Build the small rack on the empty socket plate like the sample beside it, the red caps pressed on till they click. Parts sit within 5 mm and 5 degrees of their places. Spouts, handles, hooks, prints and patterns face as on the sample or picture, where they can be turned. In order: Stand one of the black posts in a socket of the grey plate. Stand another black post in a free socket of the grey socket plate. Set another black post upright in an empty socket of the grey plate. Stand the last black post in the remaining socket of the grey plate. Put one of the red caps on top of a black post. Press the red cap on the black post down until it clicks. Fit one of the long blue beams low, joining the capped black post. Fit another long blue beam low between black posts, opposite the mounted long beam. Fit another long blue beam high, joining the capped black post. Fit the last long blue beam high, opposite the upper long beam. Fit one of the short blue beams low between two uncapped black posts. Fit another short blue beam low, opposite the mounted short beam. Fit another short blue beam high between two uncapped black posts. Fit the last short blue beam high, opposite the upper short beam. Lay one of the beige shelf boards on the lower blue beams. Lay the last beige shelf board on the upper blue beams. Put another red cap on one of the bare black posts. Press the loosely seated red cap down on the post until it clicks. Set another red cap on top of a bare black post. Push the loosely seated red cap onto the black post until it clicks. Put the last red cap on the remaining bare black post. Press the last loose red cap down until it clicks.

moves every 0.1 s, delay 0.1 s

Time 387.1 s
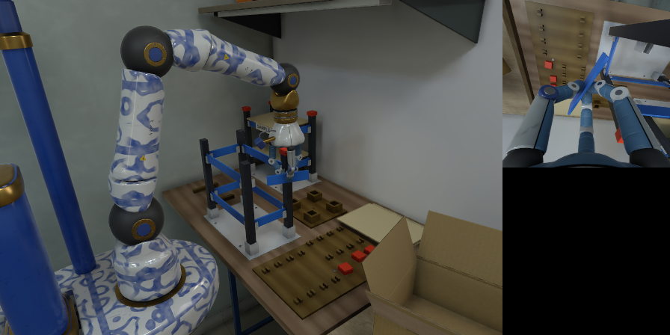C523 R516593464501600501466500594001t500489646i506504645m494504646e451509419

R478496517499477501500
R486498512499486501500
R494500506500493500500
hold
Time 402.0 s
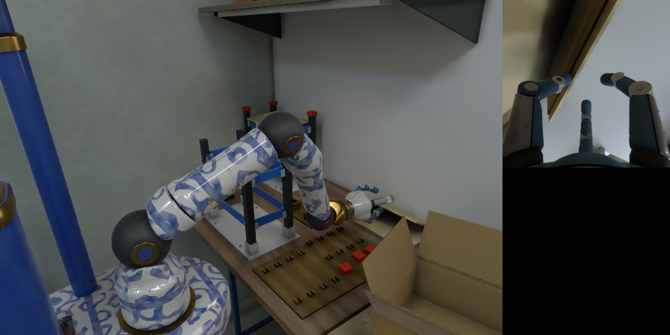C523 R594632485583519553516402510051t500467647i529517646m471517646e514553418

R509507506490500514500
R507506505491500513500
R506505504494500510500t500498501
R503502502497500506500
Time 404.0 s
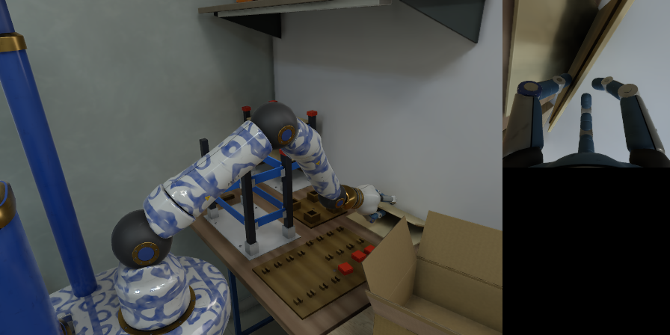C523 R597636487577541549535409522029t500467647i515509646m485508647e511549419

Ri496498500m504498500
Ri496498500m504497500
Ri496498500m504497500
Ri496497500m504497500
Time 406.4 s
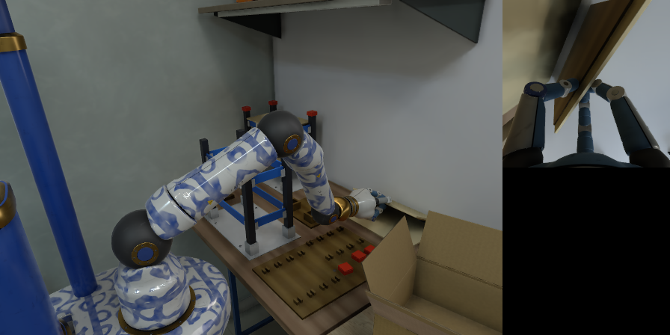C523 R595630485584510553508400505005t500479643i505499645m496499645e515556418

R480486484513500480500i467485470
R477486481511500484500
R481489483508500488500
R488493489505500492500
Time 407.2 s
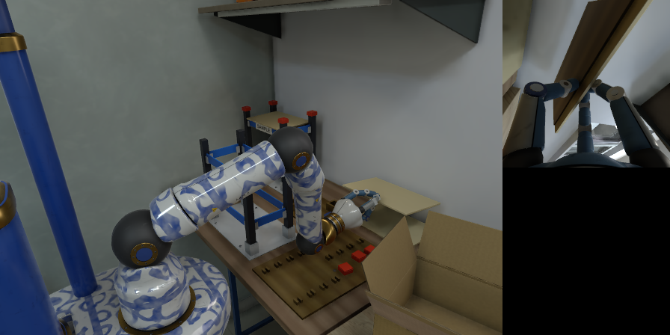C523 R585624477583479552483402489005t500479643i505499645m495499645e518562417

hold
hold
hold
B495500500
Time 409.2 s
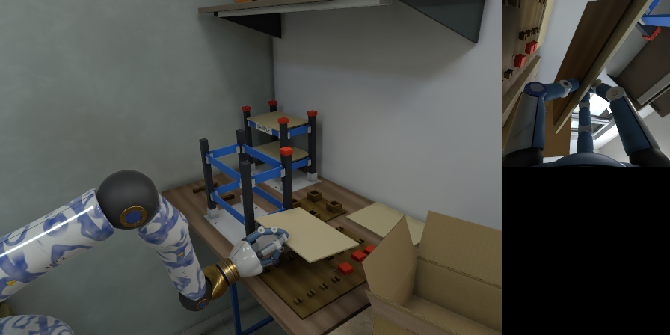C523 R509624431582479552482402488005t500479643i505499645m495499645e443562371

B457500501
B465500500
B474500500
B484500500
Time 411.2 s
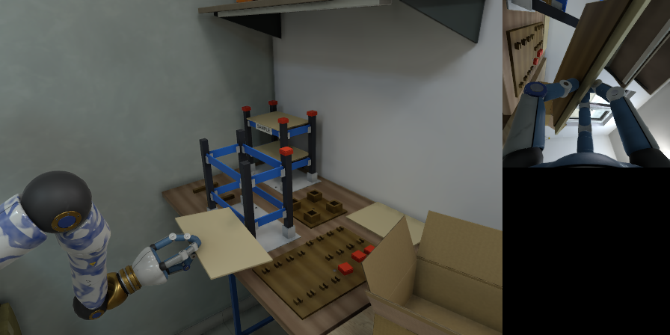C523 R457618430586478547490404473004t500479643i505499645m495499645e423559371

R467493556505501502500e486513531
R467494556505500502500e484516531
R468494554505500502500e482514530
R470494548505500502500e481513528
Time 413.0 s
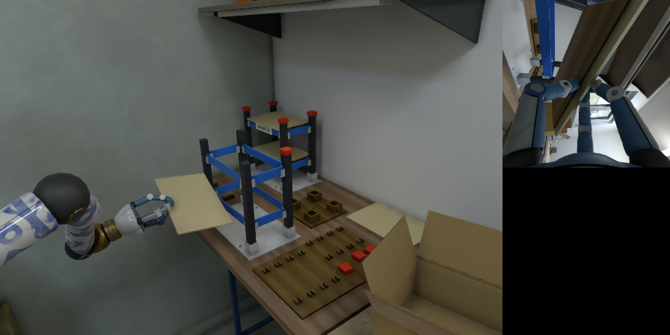C523 R438614468587477544495408462004t500479643i505499645m496499645e410570392

R520500512502498497500
R526502517502499497500
R531503521
R535504523501500498500
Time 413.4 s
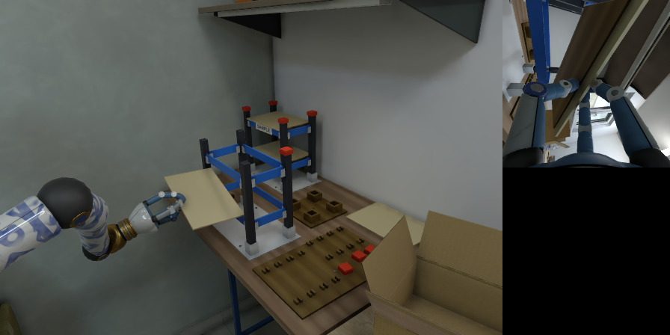C523 R449615476584472546492409459004t500479643i505499645m495499645e411574393

R537504524501500497500
R536504524501499497500
R533504521501499498500
R525503516501499499500
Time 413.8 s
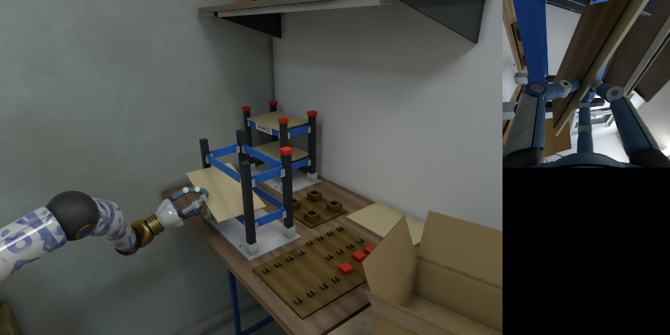C523 R463616484583468545489410457004t500479643i505499645m496499645e410584396

R516502511501499499500
R508500505
R502499501500500500500
hold
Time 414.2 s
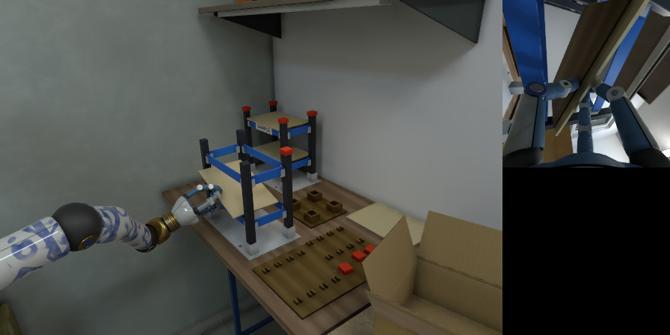C523 R469617488583467545488411456004t500479643i505499645m496499645e409587397

hold
hold
R505499503
R510500506
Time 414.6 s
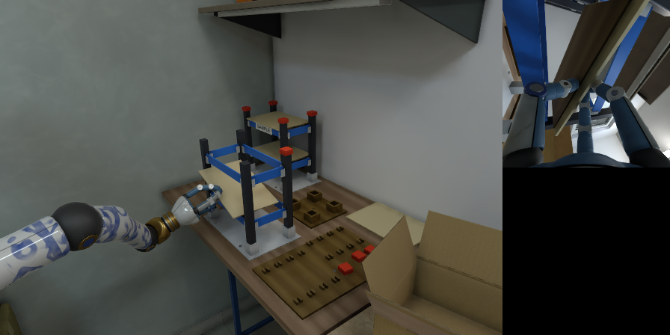C523 R469617488583467545488411457004t500479643i505499645m496499645e409588397

R510504507497501498500
R508507505493501496500
R505510503488500495500
R503512502485499496500
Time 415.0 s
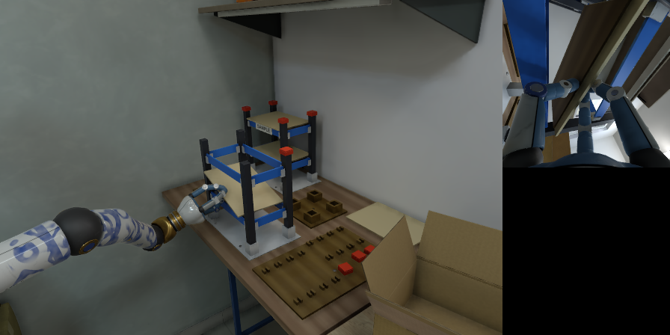C523 R473619491582467547485408463004t500479643i505499645m496499645e408591398

R502508501483498498500e507486494
R502503502483498500500e508480492
R504500502488499501500
R505500503494499501500
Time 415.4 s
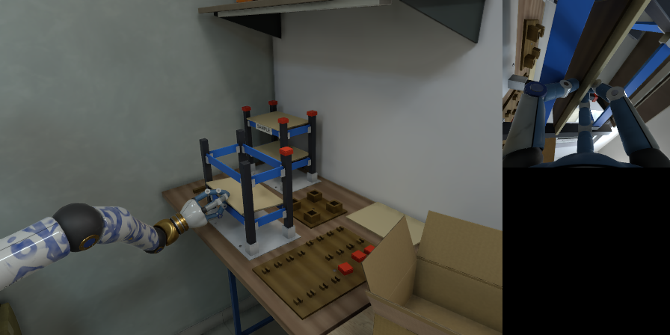C523 R474623492580478555484402486004t500479643i505499645m495499645e411585396

hold
hold
hold
hold
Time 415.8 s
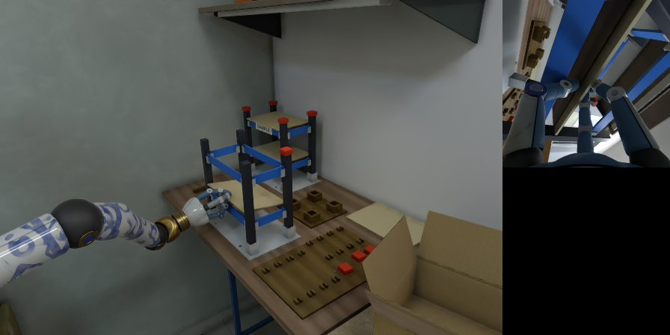C523 R475623493580481557485402489004t500480643i505499645m495499645e411585395

R500499500498500503500t500518492i470487474m530486474
R500498501495500506500t500511497i486495488m514495488
R499497501493500509500t500503502i506507499m494507499
R497497502492500511500t500500503i513511501m487511501
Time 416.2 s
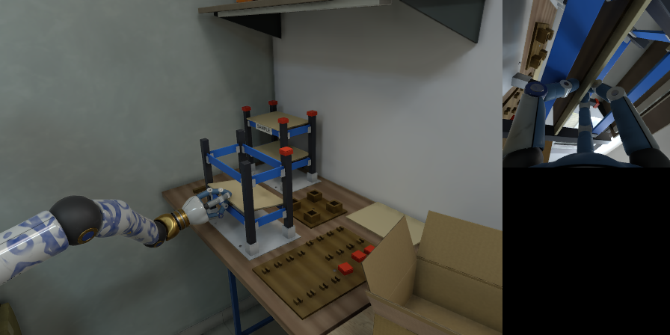C523 R475623493581489557491401493005t500480644i505501645m495500645e412579394

R494497504491500513500t500499503
R491499507490500513500t500498502i509505502m491505502
R489500509490500514500t500500501
R489500510489500514500
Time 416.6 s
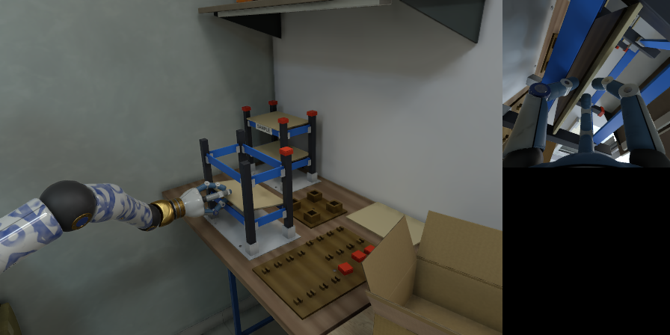C523 R473623495581511557509401506026t500478647i517510646m483510646e410571393

R490500509489500514500
R490501509490500514500t500502499
R492502507492500512500
R495503504494500509500t500502499
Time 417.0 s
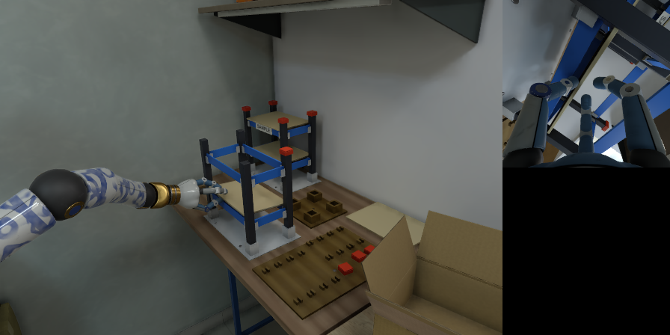C523 R468624499576537553530407521026t500478647i518510646m482510646e408567394

R498503501496500505500
R501503500
R503504499
R503504498
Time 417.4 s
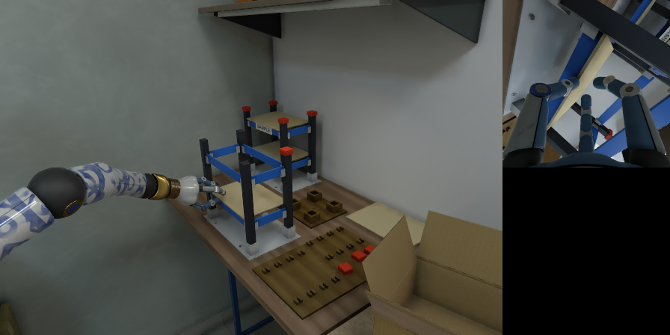C523 R467626500574542552535409524025t500480646i518510646m482510646e407567394

R502505498
R501506498t500499500
R500507498t500498500
R498506498
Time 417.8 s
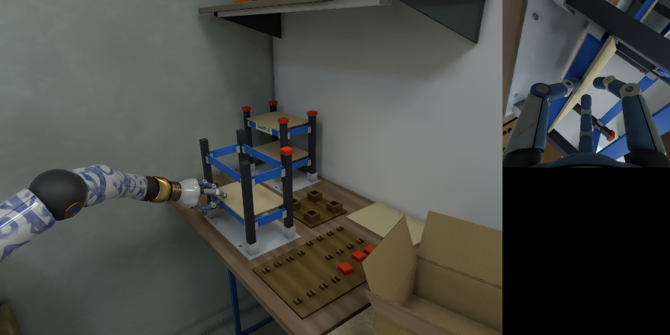C523 R468628499574542552535409524025t500480646i518510646m482510646e408568394

R495503497
R491499496
R490497495
R490497496e501494496
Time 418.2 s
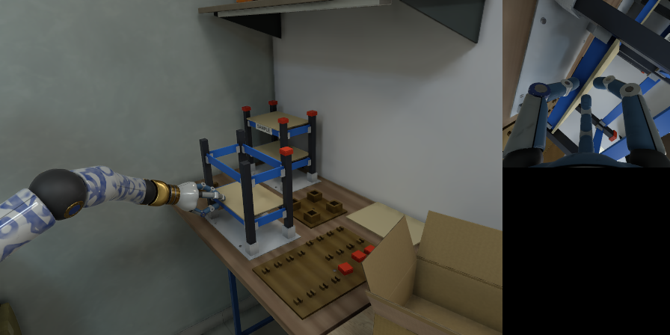C523 R465629497574542552534409524026t500479646i518510646m482510646e408566393

R494499498
hold
hold
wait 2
R496498497500500501500t500494500i505503500m494503500
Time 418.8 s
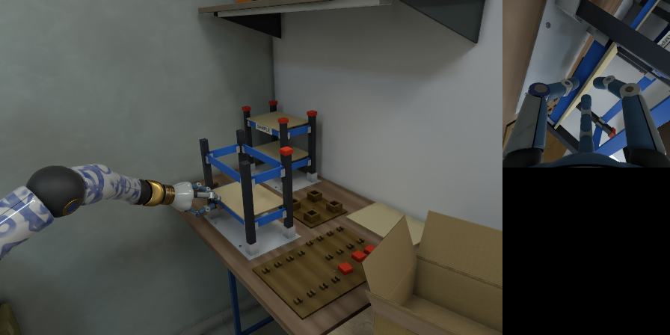C523 R463629497574542552535409524026t500479646i518510646m482510646e408566393

R491495493t500488500i510506500m489506500
R486491487499500502500
R483491480
R486493469499500502500
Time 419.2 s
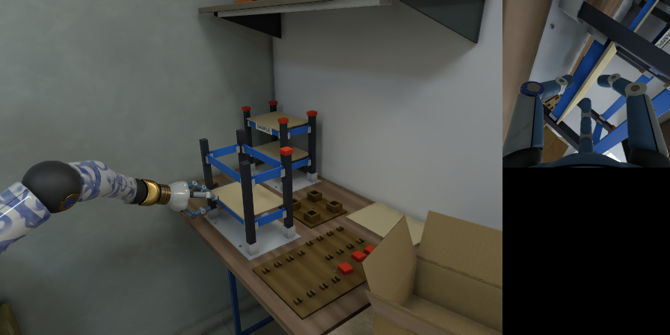C523 R459626493573544552536410525047t500468646i527515646m473515646e408558389

R492497459
R496499450e509472469
R497499444500500500500e509473465
R497500442e506474465
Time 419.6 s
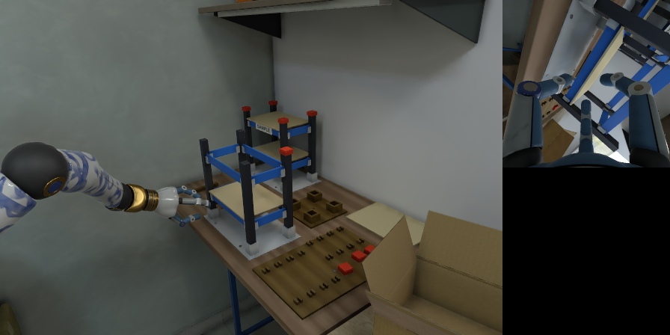C523 R455625475573545552537411525050t500467646i528516646m471516646e411546376

R497500444e503476467
R498500451e501480472
R499500460e500485477
R499501472
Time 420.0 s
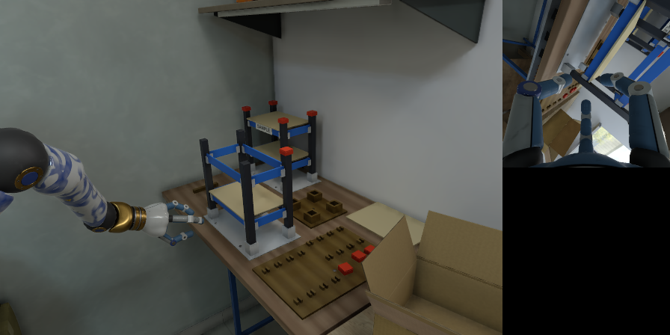C523 R453625453573545552537411525050t500467646i528516646m471516646e411538364

R499501482
R500500492
hold
hold
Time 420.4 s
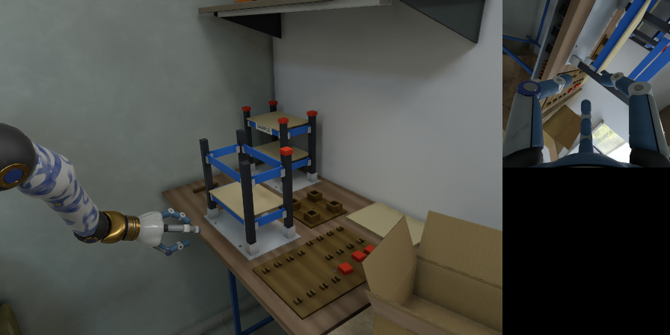C523 R453626447573545552537411526050t500467646i528516646m471516646e411536361

hold
hold
R501501501500500501500
R505503506501499503500
R511506512503498505500e503504502
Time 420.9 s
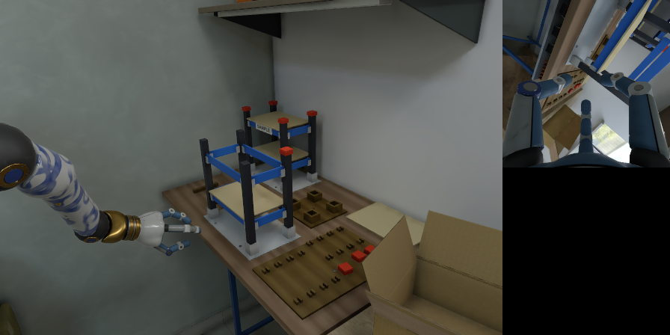C523 R453626448572546552539411525050t500467646i528516646m471516646e412537361

R518508517504496508500e502505505
R523510521504495510500e503506505
R528511520503494512500e506509505
R533513518502493513500e506510506
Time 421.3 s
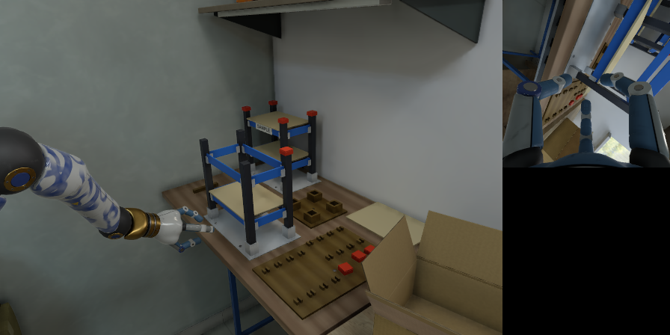C523 R464631457559553560551417524050t500467646i528516646m471516646e413540364

R536513513499492514500e506511507
R538514505496493514500e507513507
R538513494492494514500
R538512483488495514500
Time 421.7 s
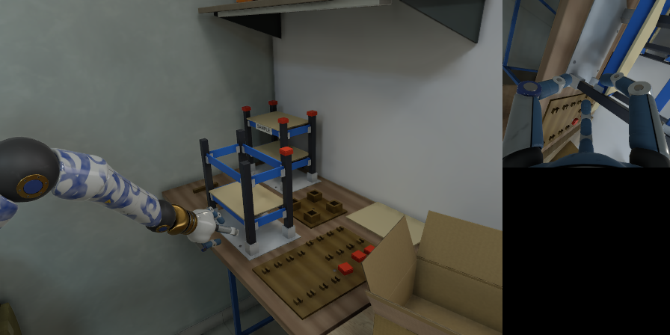C523 R478637458543566561562429533050t500467646i528516646m471516646e416545367

R537509474485497513500e505514507
R534506466483499512500e506514506
R532502458480502510500e504512507
R526497458480504508500e502511508
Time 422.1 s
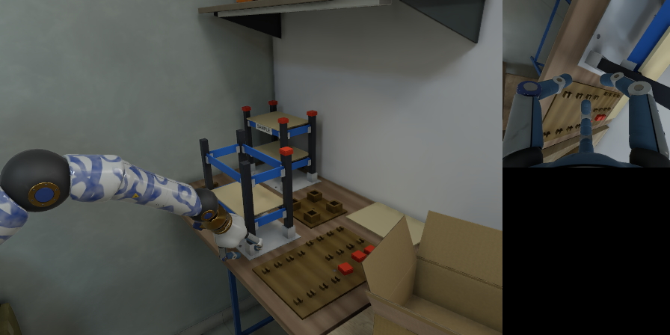C523 R493640441528587541574453549050t500467646i528516646m471516646e418550370

R521494459481505506500
R517492462483506505500
R512491469486506503500
R507493479490504502500
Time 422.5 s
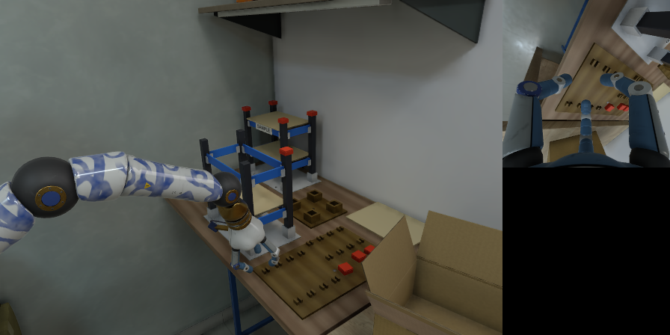C523 R500637426524595519580470551050t500467646i528516646m471516646e419554372

R503495489494502501500
R501498496
hold
hold
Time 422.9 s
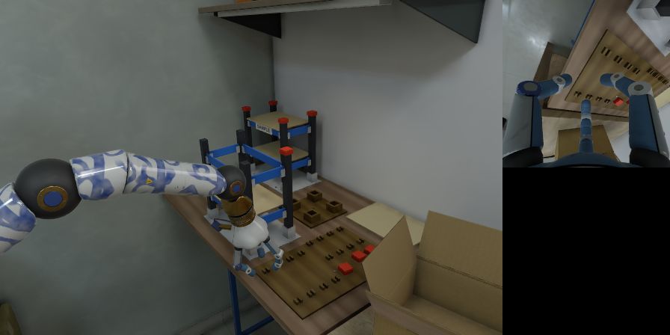C523 R500636424523596515581472552050t500467646i528516646m471516646e419555373

hold
B501500500
B504500500
B508500500
B512500500
B515500500
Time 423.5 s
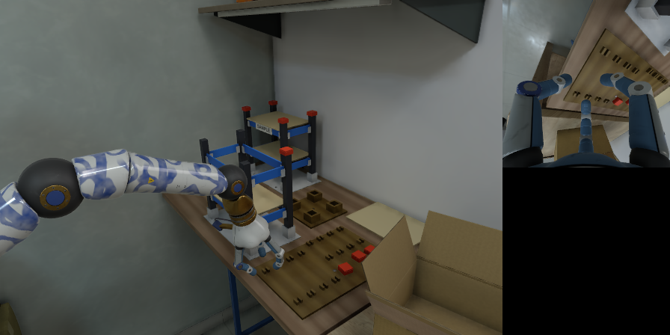C523 R502636425523596515581472552050t500467646i528516646m471516646e422555375

B519500499
B522500499
B525500500
B528500500
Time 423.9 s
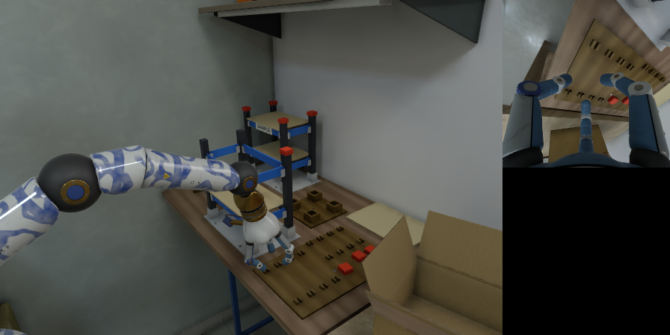C523 R509636429523596515581472551050t500467646i528516646m471516646e429555379

B532500499
B535500499
B537500500
B538500500
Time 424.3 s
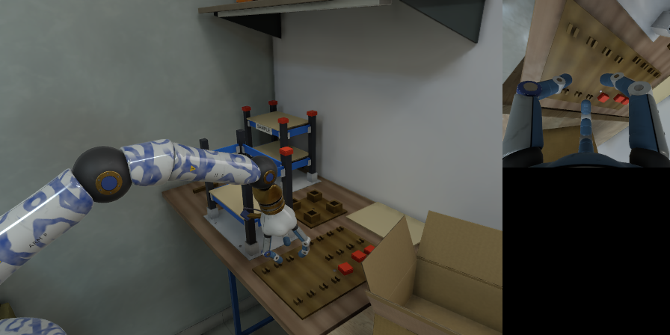C523 R521636437523596515581472551050t500467646i528516646m471516646e441555387

B540500499
B542500499
B544500499
B544500499
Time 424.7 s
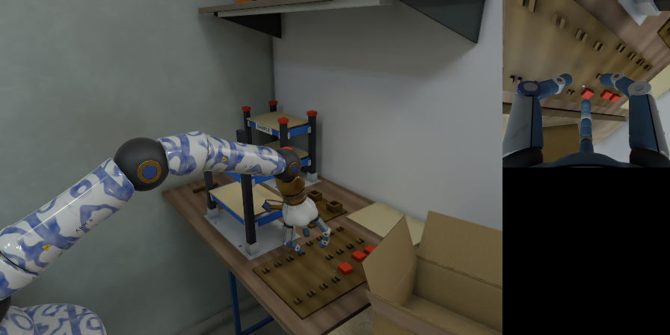C523 R536636446523596515581472551050t500467646i528516646m471516646e456555397

B544500499
B544500499
B544500500
B544500500
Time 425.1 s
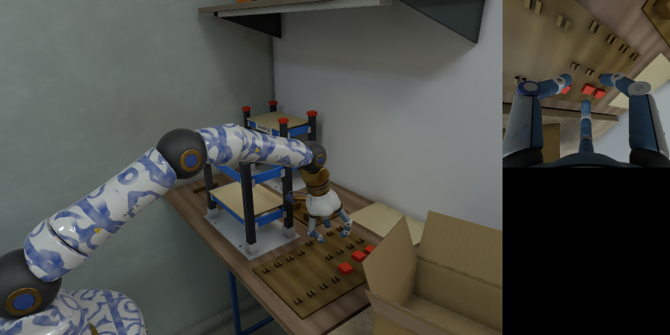C523 R552636455524596515581472551050t500467646i528516646m471516646e472555407

B543500499
B541500499
B539500499
B538500499
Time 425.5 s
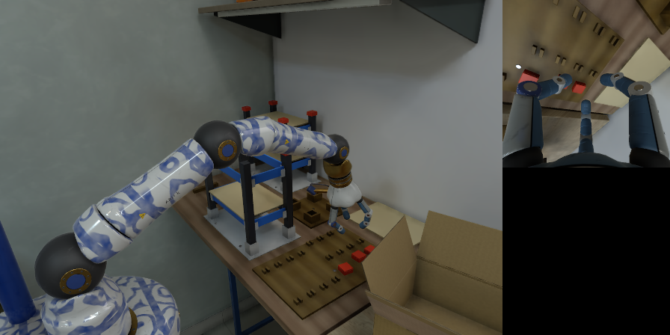C523 R569636466524596515581472551050t500467646i528516646m471516646e487555416

B536500499
B534500500
B531500500
B527500500
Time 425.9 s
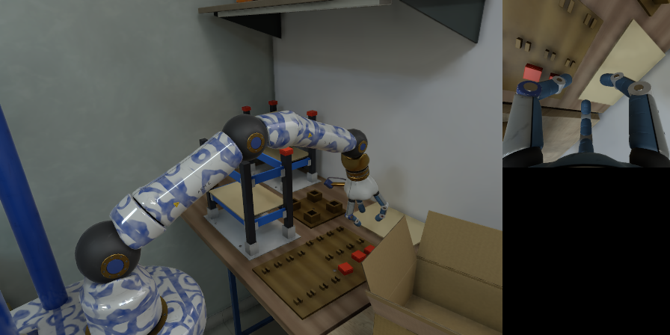C523 R580636473524596515582472551050t500467646i528516646m471516646e500555424

B524500499
B521500499
B518500500
B514500500
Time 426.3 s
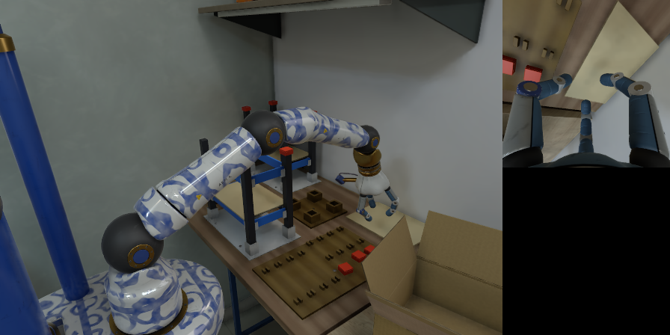C523 R589636478524596515582472551050t500467646i528516646m471516646e508555428

B510500500
B507500500
hold
hold
